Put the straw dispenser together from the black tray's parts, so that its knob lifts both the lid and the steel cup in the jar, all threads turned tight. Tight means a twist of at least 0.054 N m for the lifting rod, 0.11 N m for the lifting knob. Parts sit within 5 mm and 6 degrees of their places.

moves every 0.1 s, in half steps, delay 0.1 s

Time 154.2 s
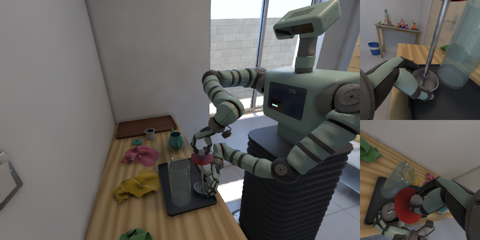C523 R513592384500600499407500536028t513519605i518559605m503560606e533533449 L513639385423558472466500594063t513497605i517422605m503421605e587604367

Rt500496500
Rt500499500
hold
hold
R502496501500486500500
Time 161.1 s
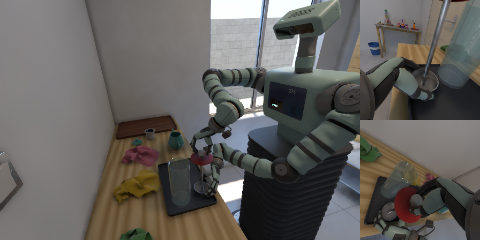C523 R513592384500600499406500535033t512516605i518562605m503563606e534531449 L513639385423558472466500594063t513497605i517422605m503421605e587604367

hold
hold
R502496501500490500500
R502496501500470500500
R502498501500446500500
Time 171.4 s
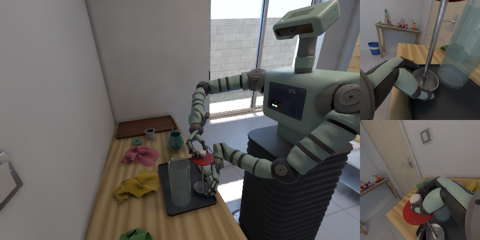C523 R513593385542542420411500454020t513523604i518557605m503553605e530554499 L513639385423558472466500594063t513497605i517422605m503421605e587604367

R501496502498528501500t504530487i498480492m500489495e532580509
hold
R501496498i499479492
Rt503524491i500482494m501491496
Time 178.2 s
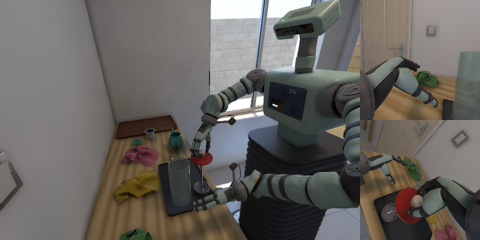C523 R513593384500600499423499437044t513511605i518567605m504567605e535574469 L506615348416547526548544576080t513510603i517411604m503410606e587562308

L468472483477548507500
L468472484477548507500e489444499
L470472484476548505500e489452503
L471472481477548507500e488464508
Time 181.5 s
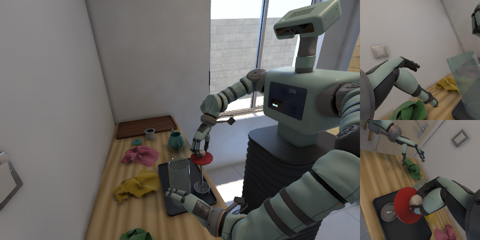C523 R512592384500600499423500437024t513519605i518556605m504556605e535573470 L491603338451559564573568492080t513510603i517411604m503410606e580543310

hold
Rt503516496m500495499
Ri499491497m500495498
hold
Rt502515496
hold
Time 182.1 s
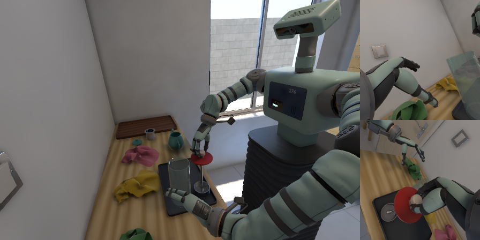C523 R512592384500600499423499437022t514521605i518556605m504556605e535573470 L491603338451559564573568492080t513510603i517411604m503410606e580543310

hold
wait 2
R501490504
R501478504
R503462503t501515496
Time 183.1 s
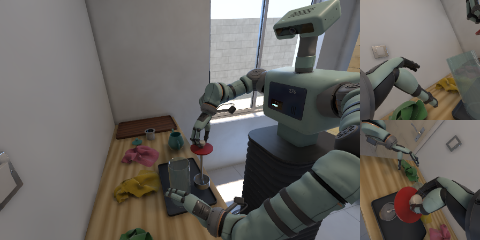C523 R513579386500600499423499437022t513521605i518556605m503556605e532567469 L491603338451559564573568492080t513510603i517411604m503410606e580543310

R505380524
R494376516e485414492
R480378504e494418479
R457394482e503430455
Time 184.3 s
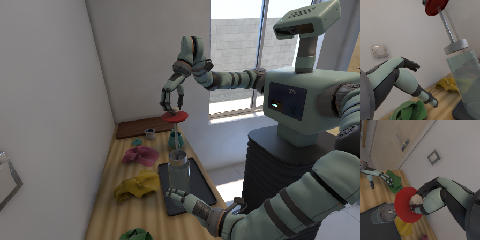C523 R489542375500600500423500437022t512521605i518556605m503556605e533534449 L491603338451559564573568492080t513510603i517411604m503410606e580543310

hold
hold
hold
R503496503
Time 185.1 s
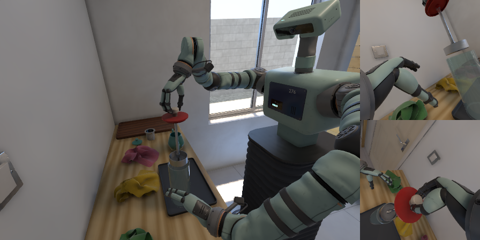C523 R489542374500600499423499437022t512521605i518556605m503556605e533534449 L491603338451559564573568492080t513510603i517411604m503410606e580543310

R503498503
R503502503
R503508503
R503516503499500498500
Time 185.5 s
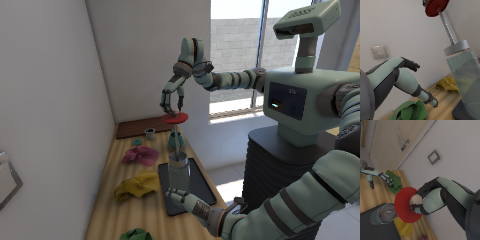C523 R489543374500600499423499437022t512521605i518556605m503556605e533535449 L491603338451559564573568492080t513510603i517411604m503410606e580543310

R502526506
R502534506
R503548503
R503562503
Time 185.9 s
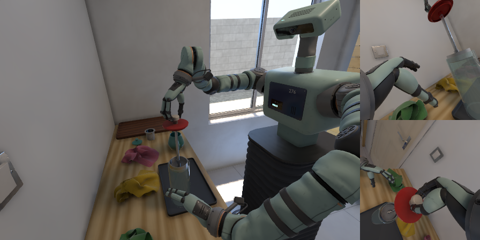C523 R489550374501600499423500437022t512521605i518556605m503556605e532539451 L491603338451559564573568492080t513510603i517411604m503410606e580543310

R503570503
R503574503
R503574503
R501572504
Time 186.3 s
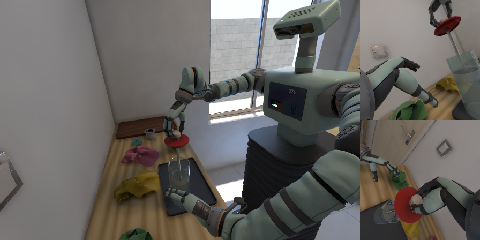C523 R489565374501600499423500437022t512521605i518556605m503556605e532550454 L491603338451559564573568492080t513510603i517411604m503410606e580543310

R501570504
R503562503
R503546503
R503528503
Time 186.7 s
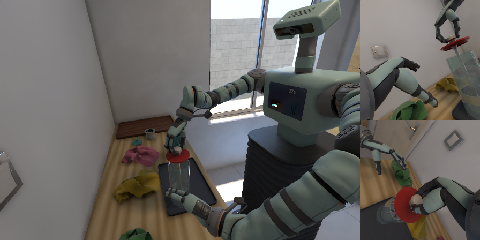C523 R489582374501600499423500437022t512521605i518556605m503556605e533560456 L491603338451559564573568492080t513510603i517411604m503410606e580543310

R504512505
hold
hold
hold
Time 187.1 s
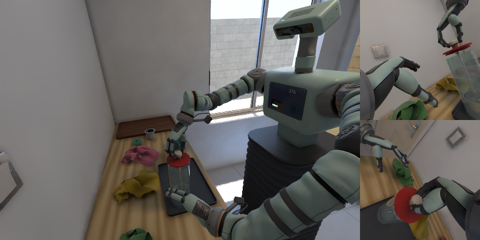C523 R490586375501600499423500437022t512521605i518556605m503556605e534562457 L491603338451559564573568492080t513510603i517411604m503410606e580543310

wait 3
R502498501
R502502501
R501504502
R501504504
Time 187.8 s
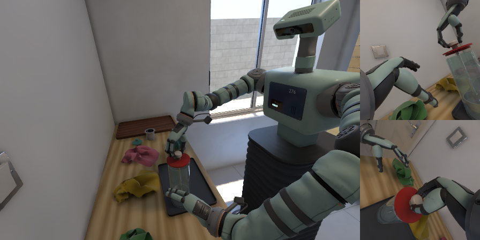C523 R489586374501600499423500437022t512521605i518556605m503556605e534563456 L491603338451559564573568492080t513510603i517411604m503410606e580543310

R503502503
R503500503
R503500503
R503502503
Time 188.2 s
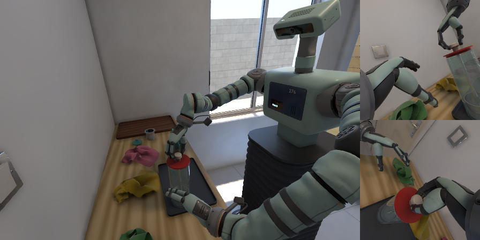C523 R489588374501600499423500437022t512521605i518556605m503556605e534563457 L491603338451559564573568492080t513510603i517411604m503410606e580543310

R502504501
R502504501
R503504503
R501502504
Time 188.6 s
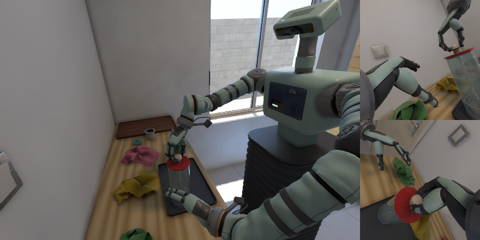C523 R489589374501600499423500437022t512521605i518556605m503556605e534564457 L491603338451559564573568492080t513510603i517411604m503410606e580543310

R501498504
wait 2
R503498503t502511498i500493498m500496499 L501496504
Rt501504499i500498499m500499499
Rt500499500i500501500m500501500
Rt500499500i500501500m500501500
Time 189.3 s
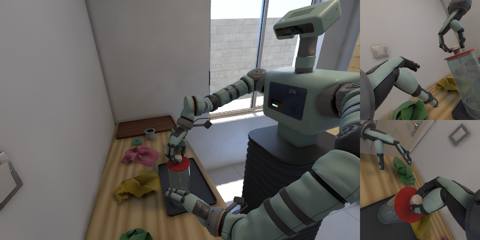C523 R489590374501600499423500437024t512520605i518557605m503557605e534565457 L491603338451559564573568492080t513510603i517411604m503410606e580543310

Rt500498500i500502500m500502500
Rt500498500i500502500m500503500
Rt500494500i500506500m500506500
Rt500490500i500510500m500511500
Rt500486500i500515500m500515500
Rt501484500i500517500m500517500
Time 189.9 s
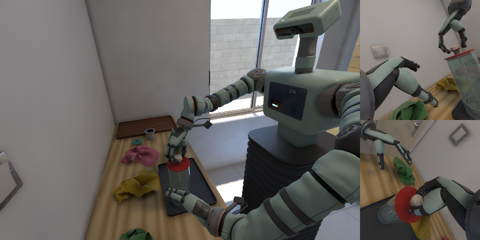C523 R489591374501600499423500437033t512516605i518562605m503562605e534565457 L491603338451559564573568492080t513510603i517411604m503410606e580543310

Rt501482499i500518500m500518500
Rt501484498i500514499m500516500
Ri500509499
Rt500495499
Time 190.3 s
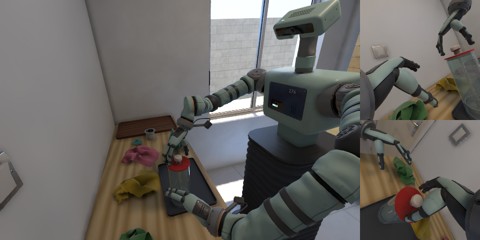C523 R489591374501600499423500437078t513494604i518586605m503585606e534565457 L491603338451559564573568492080t513510603i517411604m503410606e580543310

hold
hold
hold
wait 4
R501488504
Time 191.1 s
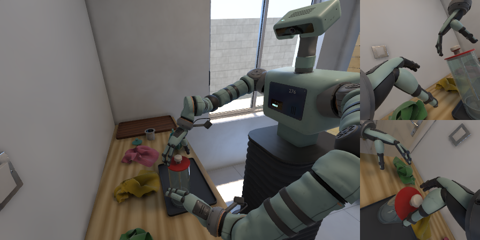C523 R489591374501600499423500437080t513489603i518589604m503590605e534565457 L491603338451559564573568492080t513510603i517411604m503410606e580543310

R501476504
R502462501
R504452505499500502500
R507454525493504512500
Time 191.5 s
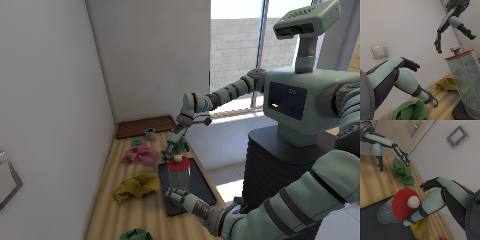C523 R489587375501600499423500437080t513489603i518589604m503590605e534563456 L491603338451559564573568492080t513510603i517411604m503410606e580543310

R512464548484506522500 L503496503
R514476569479508527500
R516484583476510532500
R516486589477510534500
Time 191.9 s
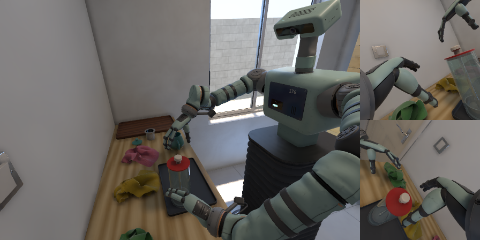C523 R491579383486598489421482441080t513489603i518589604m503590605e532567469 L491603338451559564573568492080t513510603i517411604m503410606e580543310

R514486590477510534500
R512486590480508531500
R509484587483508526500
R506484567489506518500
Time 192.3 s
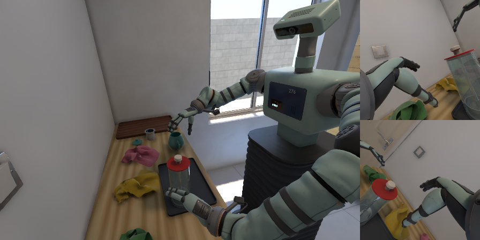C523 R493575401461589475426453452080t513489603i518589604m503590605e537579491 L492603338451559564573568492080t513510603i517411604m503410606e580543310

R503488545493504512500e514504546
R503494524
R502496508
hold
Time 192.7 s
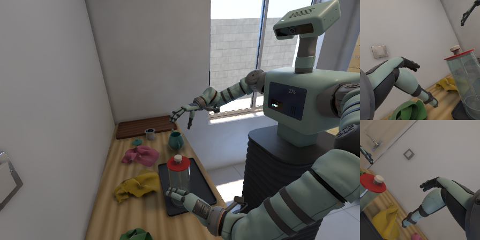C523 R493573412451582471430443457080t513489603i518589604m503590605e541581502 L492603338451559564573568492080t513510603i517411604m503410606e580543310

hold
hold
hold
hold
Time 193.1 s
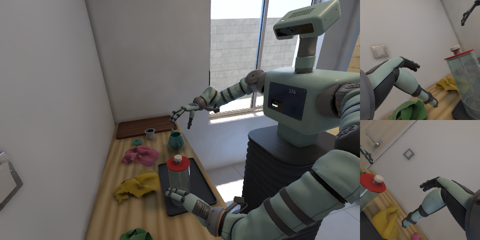C523 R493573412451582471430443457080t513489603i518589604m503590605e541581502 L491603338451559564573568492080t513510603i517411604m503410606e580543310

hold
hold
hold
hold
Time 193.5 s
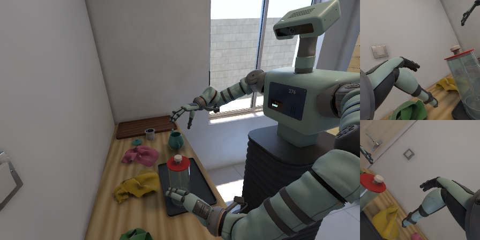C523 R493573412451582471430443457080t513489603i518589604m503590605e541581502 L491603338451559564573568492080t513510603i517411604m503410606e580543310

hold
hold
hold
hold
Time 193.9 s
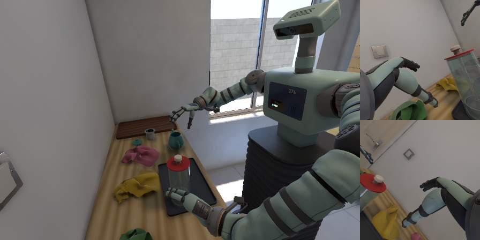C523 R493573412451583471430443457080t513489603i518589604m503590605e541581502 L491603338451559564573568492080t513510603i517411604m503410606e580543310

done
